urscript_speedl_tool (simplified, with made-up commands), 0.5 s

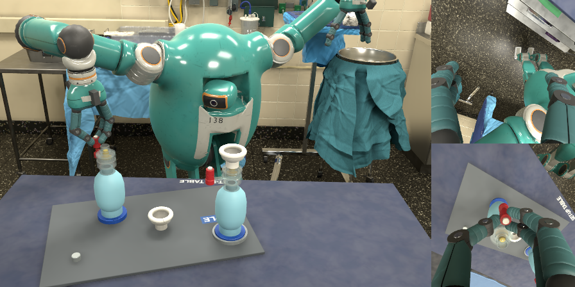R -282 439 922, 4 100 7, 69 -8 72, 6, tips 0 -11 144, 12 13 146, -12 10 145. L 418 286 1346, 0 100 0, -90 -1 -43, 126, tips 0 75 145, 12 -74 147, -12 -74 147. Base. Camera 647, 1 44 90, 100 -1 0

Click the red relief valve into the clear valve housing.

right: speedl(in_tool([-0.001, -0.001, 0.021, 0.00, 0.00, 0.00]), a=5)
right: rq_move(255)
right: set_thumb([0.000, 0.000, 0.000])
right: set_index([0.000, 0.000, 0.000])
right: set_middle([0.000, 0.000, 0.000])
left: speedl(in_tool([0.000, 0.000, 0.000, 0.00, 0.00, 0.00]), a=5)
left: rq_move(0)
left: set_thumb([0.000, 0.000, 0.000])
left: set_index([0.000, 0.000, 0.000])
left: set_middle([0.000, 0.000, 0.000])
set_base([0.000, 0.000, 0.000])
